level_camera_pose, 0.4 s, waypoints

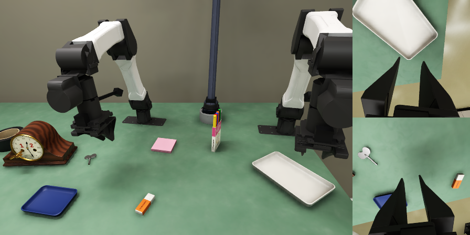R -226 342 551, 5 100 -4, 97 -6 -22, 28. L 321 336 428, 6 100 -4, 89 -7 -45, 40. Camera 464, -2 46 89, 100 5 0
R443586388505600496597494478028 L580584357506600496589493455040

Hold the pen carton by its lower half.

R454586392514599499596486474028 L576582367512599489562484423040
